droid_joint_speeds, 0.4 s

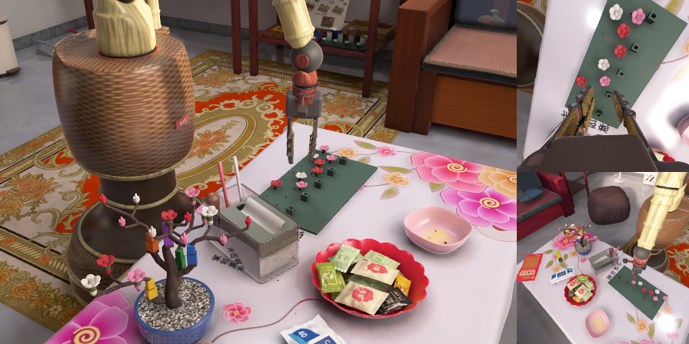R joints -9 29 43 88 -1 21 -105, 539 80 131, -2 -1 -100, 91 41 -2, 39. Torso joints 68. Base. Camera 1082 -1112 855, -42 75 -51, 87 49 -1

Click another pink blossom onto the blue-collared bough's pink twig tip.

[-0.06, 0.29, 0.06, -0.20, -0.03, -0.16, 0.03, 0.71, 0.000, 0.000, 0.000, 0.000]
